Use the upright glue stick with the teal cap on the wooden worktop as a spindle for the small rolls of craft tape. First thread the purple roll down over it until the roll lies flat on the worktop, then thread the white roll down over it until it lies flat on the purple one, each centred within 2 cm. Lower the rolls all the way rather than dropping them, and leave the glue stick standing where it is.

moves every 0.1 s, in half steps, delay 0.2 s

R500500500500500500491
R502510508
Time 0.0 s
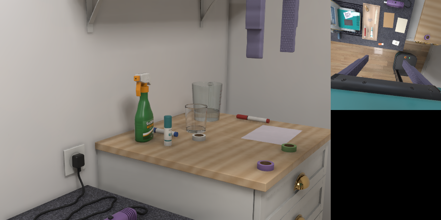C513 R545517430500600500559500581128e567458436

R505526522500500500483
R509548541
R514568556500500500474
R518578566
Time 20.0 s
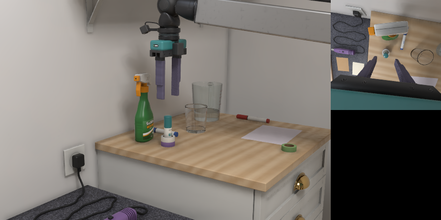C513 R503563577499600501559500581066e526497565

hold
hold
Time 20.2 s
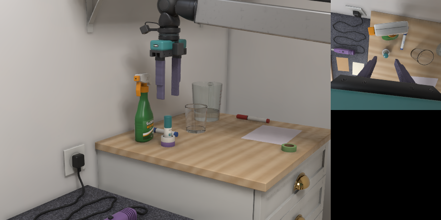C513 R503563577499600501559500581066e526497565

hold
hold
hold
hold
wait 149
done
